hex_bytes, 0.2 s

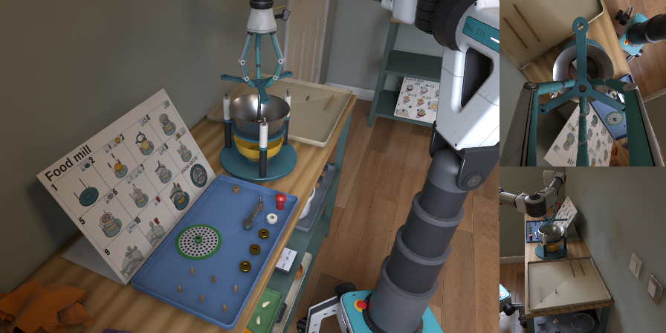R 31 451 978, 0 100 0, 9 0 -100, 33, tips 0 -24 199, 20 12 199, -19 11 199. Base. Camera 717, 0 61 79, 100 -1 0

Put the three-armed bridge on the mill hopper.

7FD801809800800800E4E8008008007FD7EE7FF800800800800800800
